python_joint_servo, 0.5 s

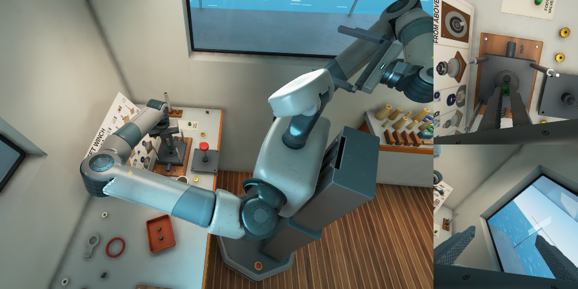R joints 36 135 103 135 142 -114 56, 55 -267 1406, 95 -29 -8, -17 -72 67, 128. L joints 103 17 -107 102 -81 75 30, 561 16 921, 0 -1 -100, -79 -62 0, 16. Torso joints 662. Base. Camera 86 430 1783, 26 -50 -82, -89 -45 0
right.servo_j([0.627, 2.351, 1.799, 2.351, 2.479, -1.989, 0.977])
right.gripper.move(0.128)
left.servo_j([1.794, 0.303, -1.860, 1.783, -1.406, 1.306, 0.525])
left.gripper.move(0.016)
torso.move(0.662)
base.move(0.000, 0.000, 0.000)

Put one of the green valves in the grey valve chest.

left.servo_j([1.773, 0.320, -1.879, 1.809, -1.439, 1.286, 0.545])
left.gripper.move(0.000)
